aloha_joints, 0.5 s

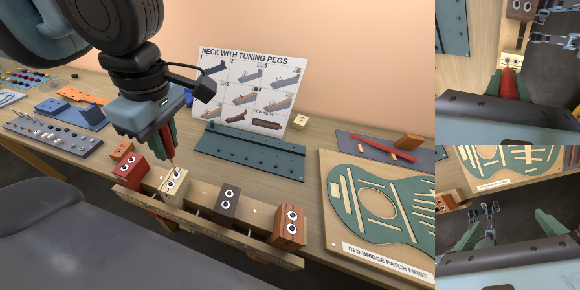R joints 40 115 23 126 132 -102 43, 291 -365 302, 0 0 -100, 0 -100 0, 110. L joints 157 48 -104 130 121 -88 163, 345 189 214, -1 1 -100, -100 8 1, 26. Torso joints 403. Base. Head 20 48. Camera 189 27 446, 63 23 -74, 34 -94 0
[2.737, 0.845, -1.808, 2.271, 2.109, -1.529, 2.847, 0.24, 0.698, 2.003, 0.399, 2.194, 2.300, -1.780, 0.743, 1.00, 0.403, 0.000, 0.000, 0.000, 0.350, 0.839]

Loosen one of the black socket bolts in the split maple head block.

[2.638, 0.855, -1.679, 2.262, 2.095, -1.606, 2.464, 0.00, 0.695, 2.002, 0.398, 2.196, 2.298, -1.778, 0.744, 1.00, 0.404, 0.000, 0.000, 0.000, 0.349, 0.839]
